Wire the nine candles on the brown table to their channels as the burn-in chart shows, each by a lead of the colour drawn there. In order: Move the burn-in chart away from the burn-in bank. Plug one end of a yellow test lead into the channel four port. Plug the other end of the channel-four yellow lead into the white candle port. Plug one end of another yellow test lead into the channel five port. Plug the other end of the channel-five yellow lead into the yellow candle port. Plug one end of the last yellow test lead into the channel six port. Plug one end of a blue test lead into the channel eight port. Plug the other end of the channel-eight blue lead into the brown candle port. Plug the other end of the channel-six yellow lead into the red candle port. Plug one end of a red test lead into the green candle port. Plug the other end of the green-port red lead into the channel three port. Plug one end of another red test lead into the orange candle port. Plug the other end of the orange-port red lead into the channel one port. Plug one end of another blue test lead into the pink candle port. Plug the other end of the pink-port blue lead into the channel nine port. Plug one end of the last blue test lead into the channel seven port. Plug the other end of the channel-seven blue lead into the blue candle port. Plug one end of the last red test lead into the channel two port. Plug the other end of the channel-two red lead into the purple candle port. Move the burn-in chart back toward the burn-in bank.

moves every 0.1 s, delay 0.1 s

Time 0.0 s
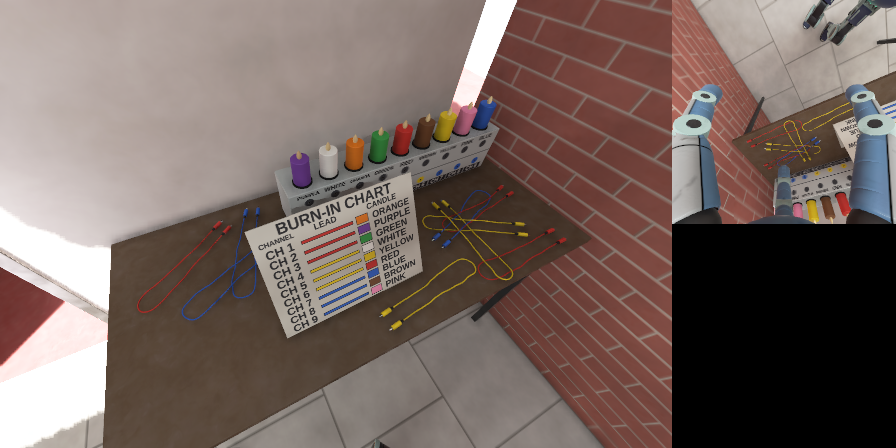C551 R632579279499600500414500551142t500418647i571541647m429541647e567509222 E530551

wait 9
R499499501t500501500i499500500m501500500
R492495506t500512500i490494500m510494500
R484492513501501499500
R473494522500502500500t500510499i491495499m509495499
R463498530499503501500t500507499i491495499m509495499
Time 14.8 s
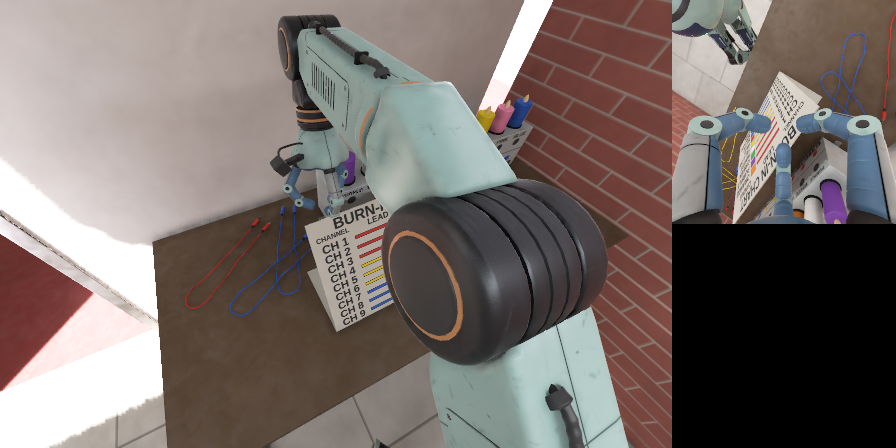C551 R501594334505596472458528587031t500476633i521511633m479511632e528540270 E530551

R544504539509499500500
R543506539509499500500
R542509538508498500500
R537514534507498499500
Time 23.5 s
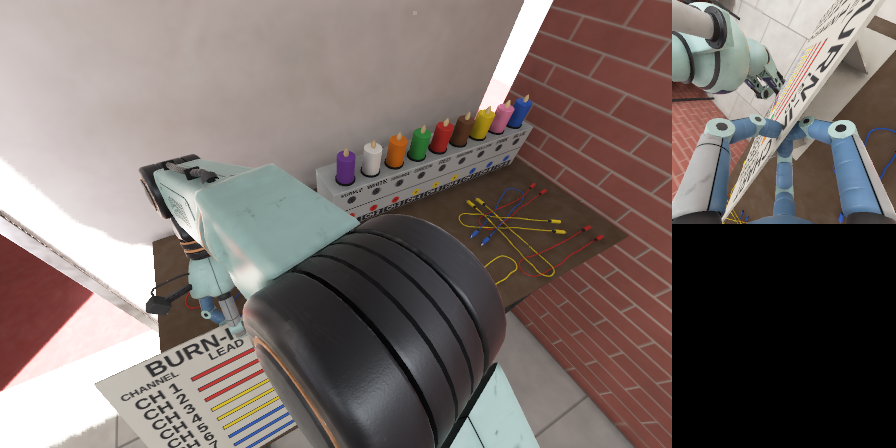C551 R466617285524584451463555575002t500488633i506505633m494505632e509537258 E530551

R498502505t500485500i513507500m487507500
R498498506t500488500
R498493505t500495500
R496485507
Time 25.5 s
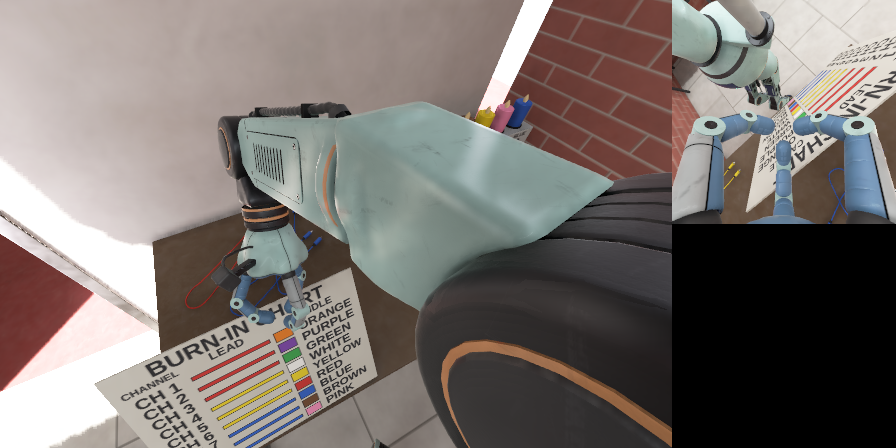C551 R487602282506582443434546559023t500480633i517510632m483509632e530522251 E530551

R538515491503491526500
R539518492507492526500
R539521493510493525500
R541526493513493523500
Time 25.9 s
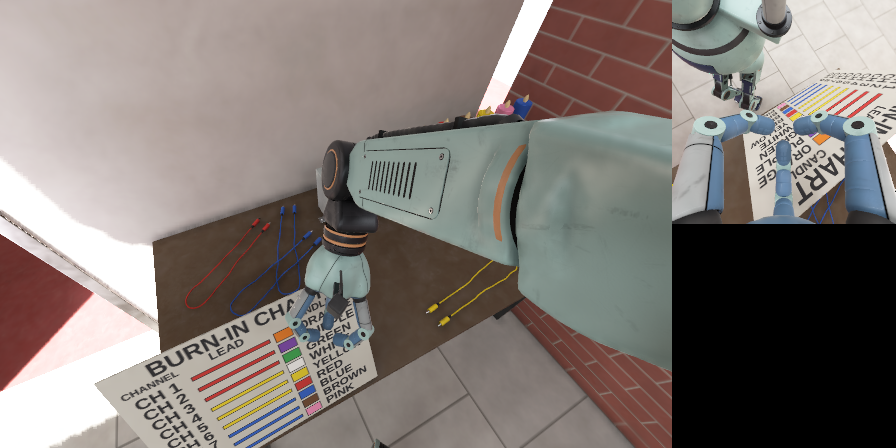C551 R503609278480582446415513551023t500480633i517510632m483509632e545515242 E530551

R542531495516494521500
R539534497515496516500
R533534499511498510500
R524529501504500505500
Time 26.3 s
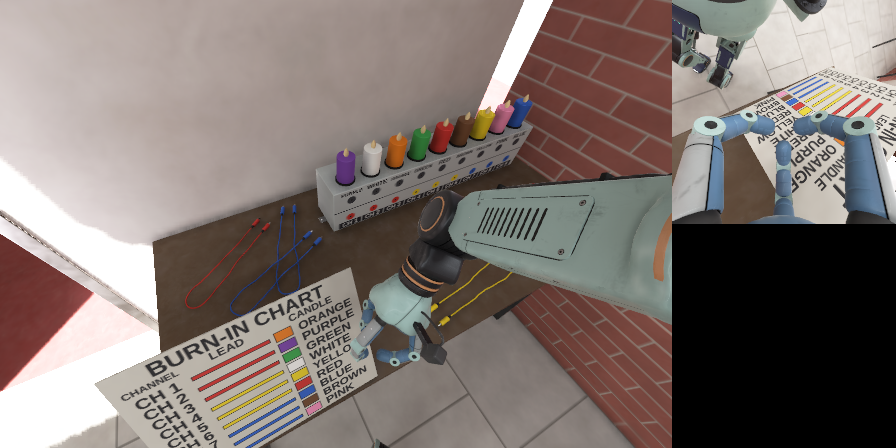C551 R519622276457581461413475543023t500480633i517510632m483509632e554513237 E530551

R515520503499502502500
R507511502
R502504500
hold
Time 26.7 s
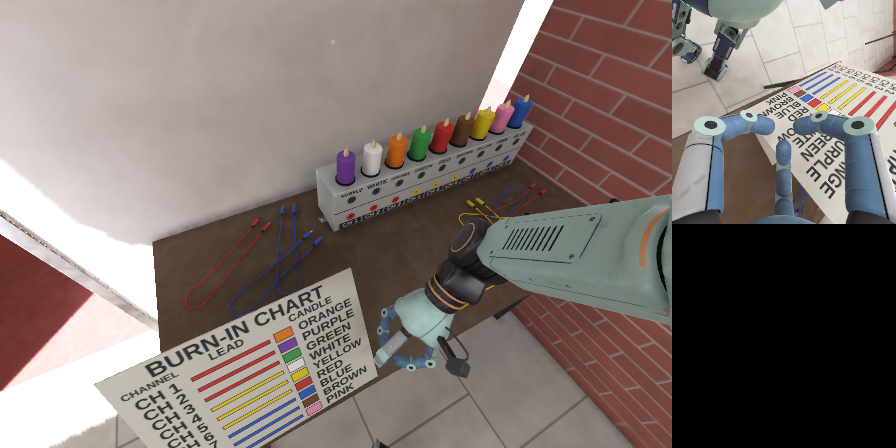C551 R527631276452579463416469544023t500480633i517510632m483509632e558515243 E530551

hold
B501500500
B506498500
B516495500
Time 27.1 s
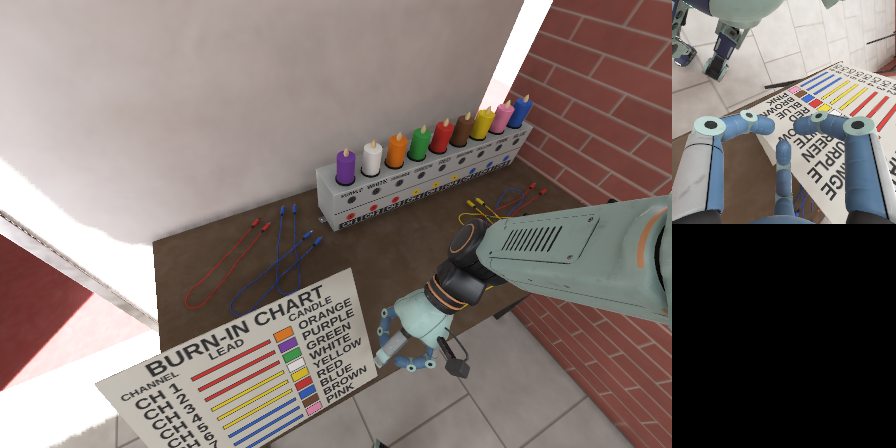C551 R527631276452580463415469544023t500480633i517510632m483509632e558515243 E530551

B528491500
R503500503499500500500 B539488500
B549486499
B556484499
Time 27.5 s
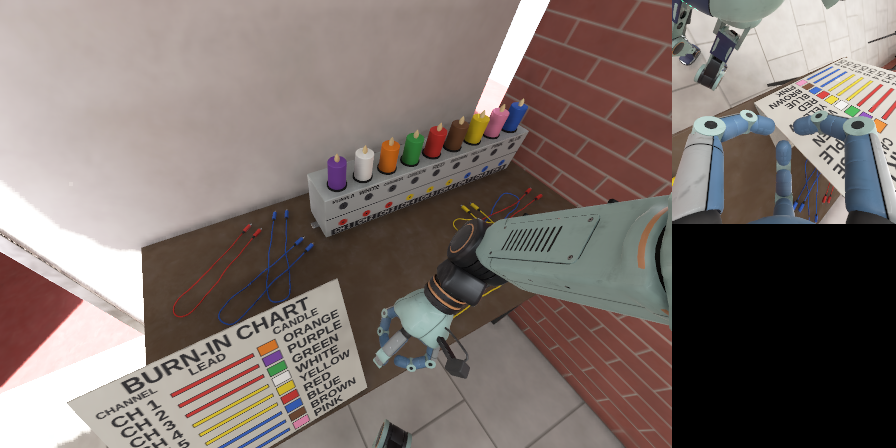C551 R527631277453580463415470544023t500480633i517510632m483509632e558515243 E530551

B559482500
B561481500
B560482499
B558483499
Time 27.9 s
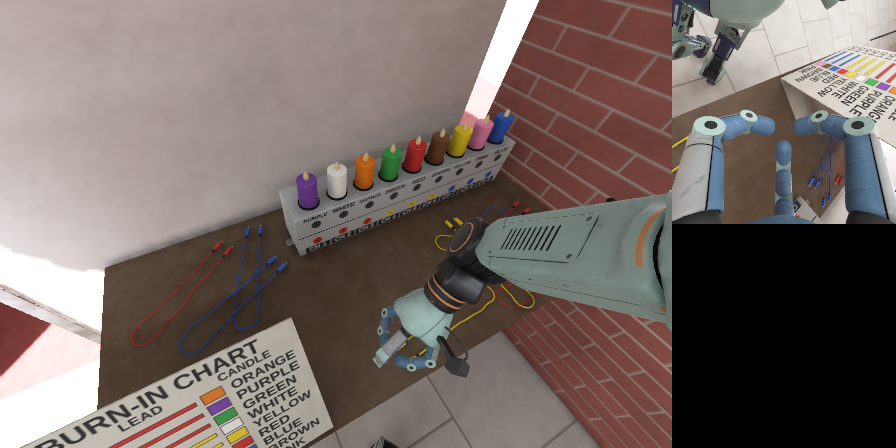C551 R527631276453580463415470544023t500480633i517510632m483509632e557515243 E530551

B554484500
B546486500
B538489500
B527492500
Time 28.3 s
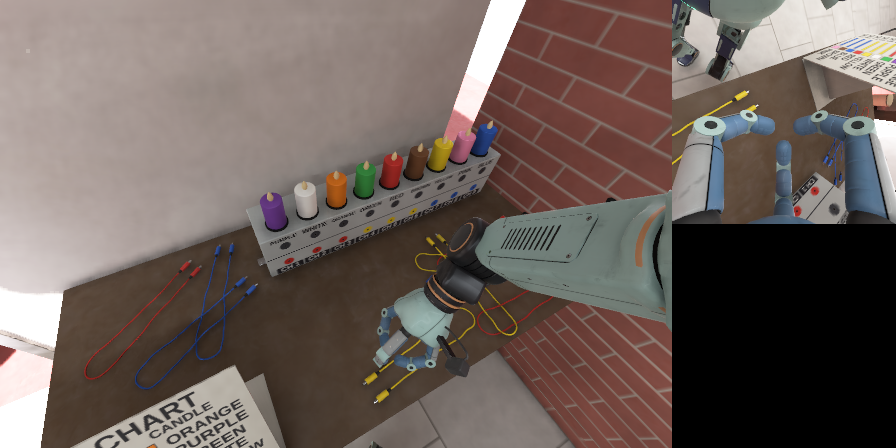C551 R527631276452580463415470544023t500480633i517510632m483509632e559515244 E530551

B515495500
hold
hold
hold
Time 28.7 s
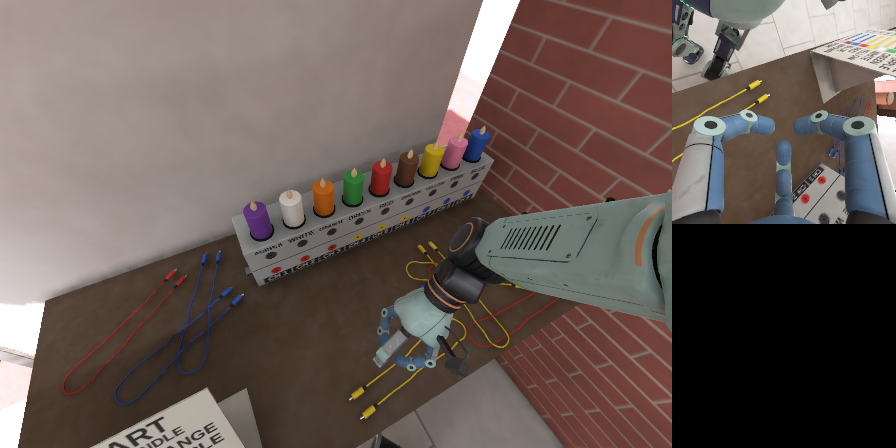C551 R527631276452580463415470544023t500480633i517510632m483509632e557516243 E530551

hold
hold
hold
hold
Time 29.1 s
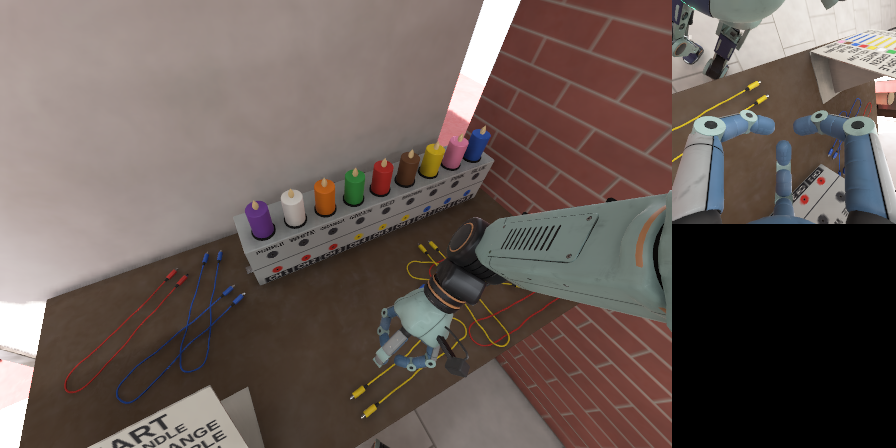C551 R527631276452580463415470544023t500480633i517510632m483509632e557515243 E530551

R501507501
R503516503
R503532504
R503546504
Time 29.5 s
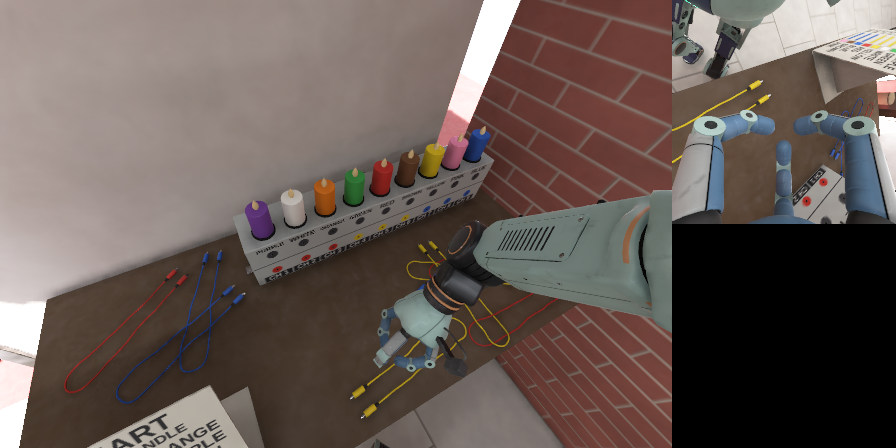C551 R527635277452580463415470544023t500480633i517510632m483509632e558517246 E530551

R502550503
R500547501
R497535499
R496524497
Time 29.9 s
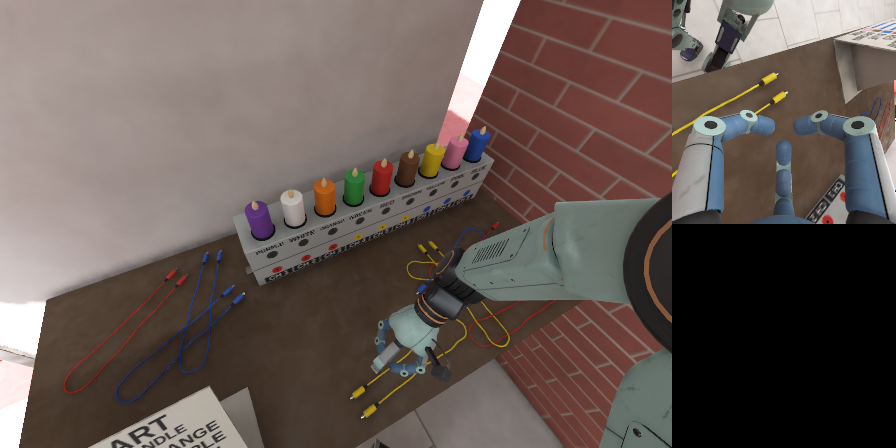C551 R528655278452579462415470544023t500480633i517510632m483509632e559528261 E530551

R497512497
hold
hold
hold
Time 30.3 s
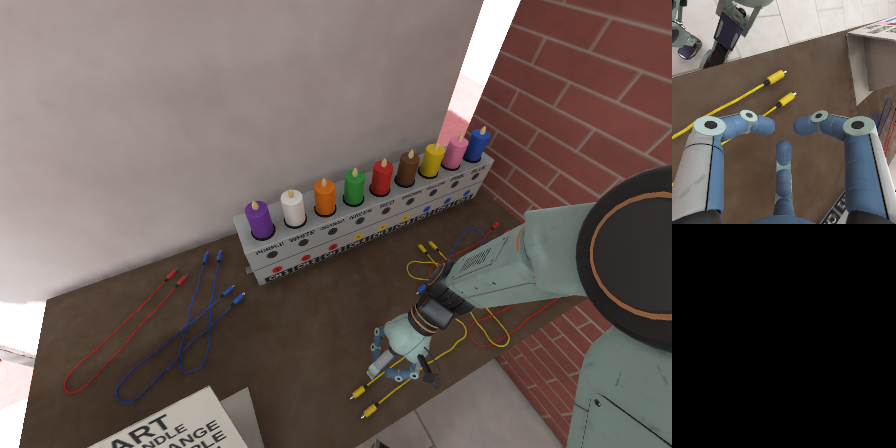C551 R527661277452580463415470544023t500480633i517510632m483509632e559532266 E530551

R496508496500501500500
R492516491500503500500
R489522488500504500500
R487524488500505500500
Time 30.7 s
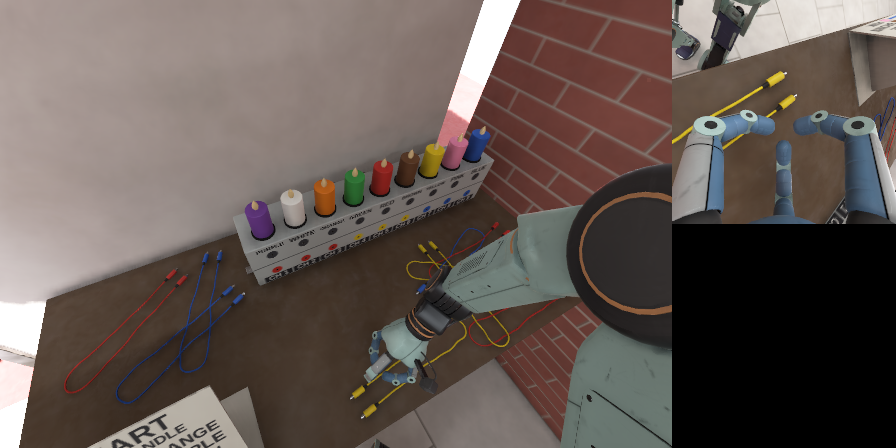C551 R526664276452580463416470545023t500480633i517510632m483509632e558533268 E530551

R488522489500504500500
R491517491501503500500
R493512494
R495508496
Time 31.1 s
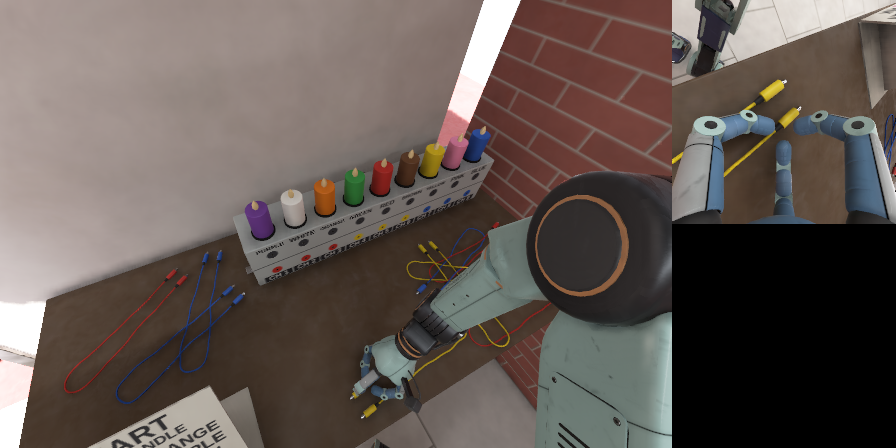C551 R520674271450580467419470550023t500480633i517510632m483509632e557539273 E530551

R497504498
hold
R498502499500501500500
hold
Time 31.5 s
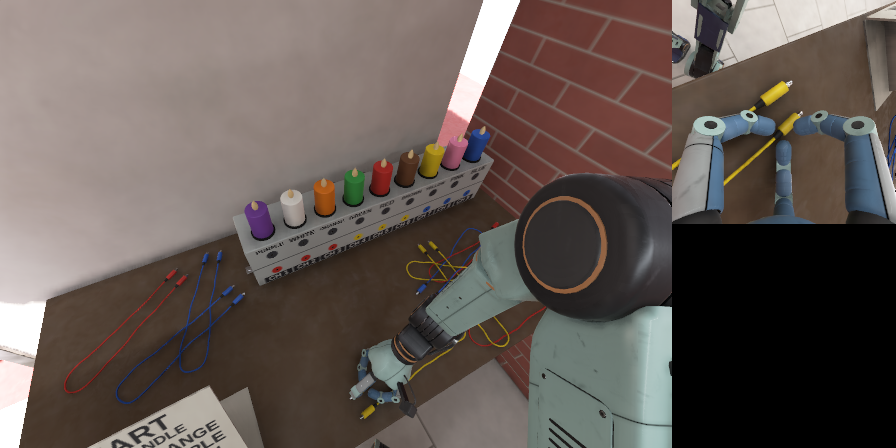C551 R519676270450580467419470550023t500481632i517510632m483509632e555540274 E530551

Rm500501500
Rt500501501i499499500m501500500
R499503500t500505501i496497500m504498500
hold
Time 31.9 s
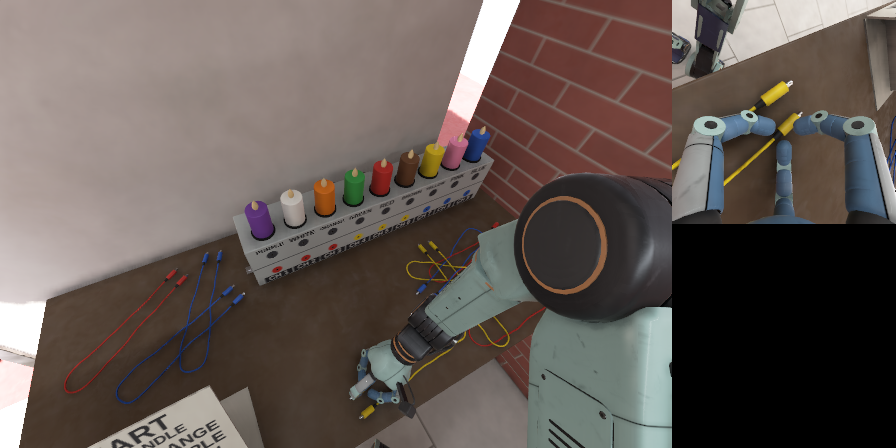C551 R519676270451580467419471551023t500481632i517510632m483510632e555540274 E530551

R499503500t500505500i496497500m504498500
Rt500504500i496498500m504497500
Rt500504500i496498500m504497500
Rt500504500i495498500m504497500
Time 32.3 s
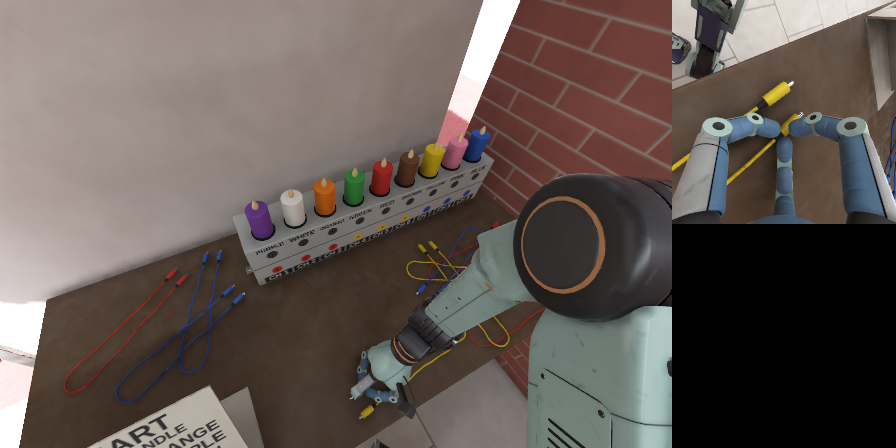C551 R519676270450580467419471551011t500487632i512507633m488508632e555540274 E530551

R499502500t500500499i498499499m501499499
Rt500504497i494497496m505496496
hold
Ri494497497
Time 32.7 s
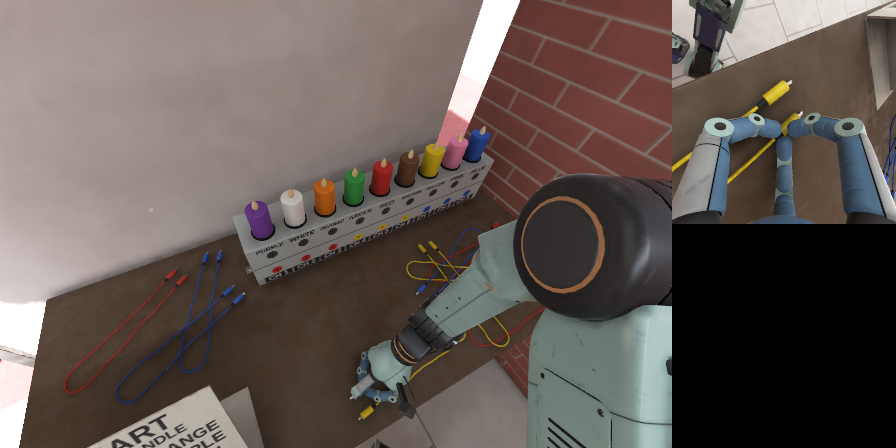C551 R519676270450580467419470551009t500488632i511506632m489507633e555541274 E530551

R499500500
R499497500
R500493500
R500489500t500504498i497498499m505497497
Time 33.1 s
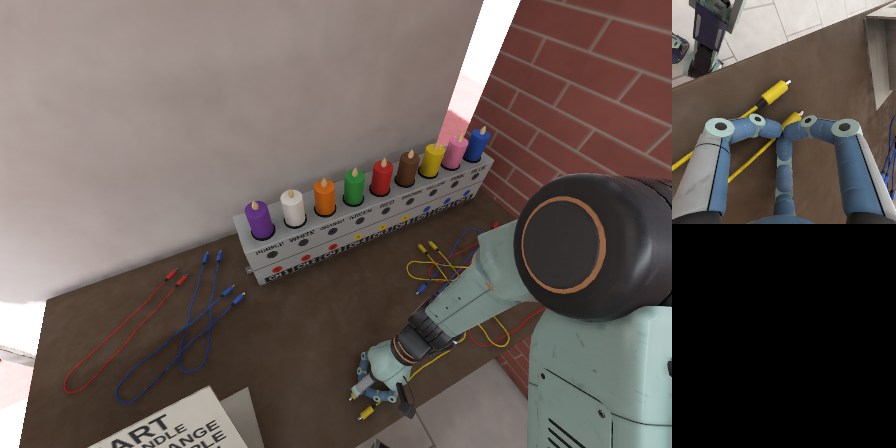C551 R519676270450580467419470551005t500489632i507504630m490506632e555540274 E530551

R500486500t500504497i497498498m506496496
R500484500t500505497i497498498m506496496
R500483500i497498498m507495495
R500483500t500506497i496497498
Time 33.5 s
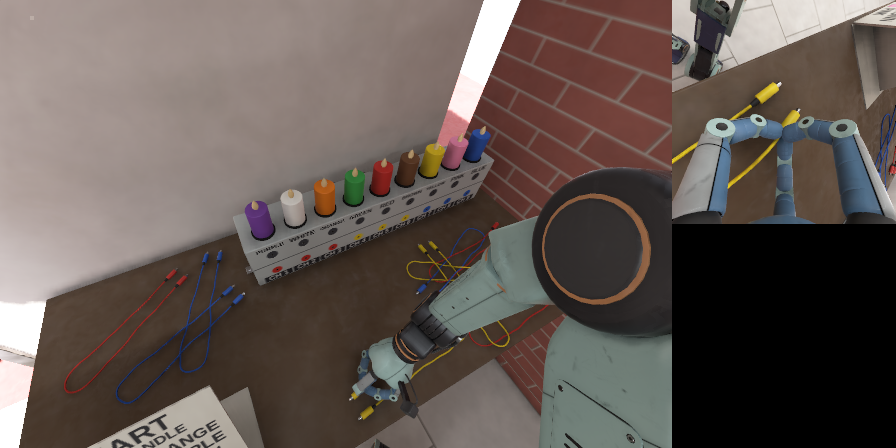C551 R519671270450580468419470551002t500490632i505503629m491506632e555535270 E530551

R500488500t500506496i495497497m508494494
R500495500t500507495m509494493
Rt500508495i494496495m510493492
hold
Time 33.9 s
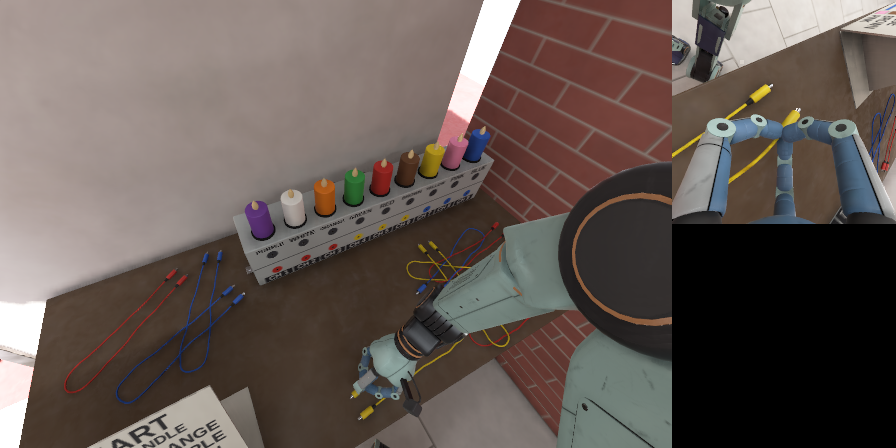C551 R519665270450580467419470551001t500490632i505503630m491506632e555531266 E530551

Rt500509494i492495494m511492491
R500493500m512492491
R500481501t500510493i491495493m513491489
R501468504499502501500
